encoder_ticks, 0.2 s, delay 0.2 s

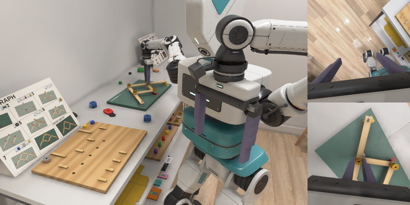R joints 69 130 -104 47 -59 79 104, -133 -787 851, 0 0 -100, 21 98 0, 25. L joints -9 138 37 105 -39 94 -143, 349 269 1107, 0 0 -100, 0 -100 0, 128. Torso joints 271. Base. Camera 749 570 1442, -51 -74 -43, -82 57 -2
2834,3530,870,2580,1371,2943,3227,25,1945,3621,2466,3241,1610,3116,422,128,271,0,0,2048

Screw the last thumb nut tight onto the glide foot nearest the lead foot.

2793,3521,832,2579,1443,2917,3810,0,1945,3621,2466,3243,1609,3115,423,128,272,0,0,2048
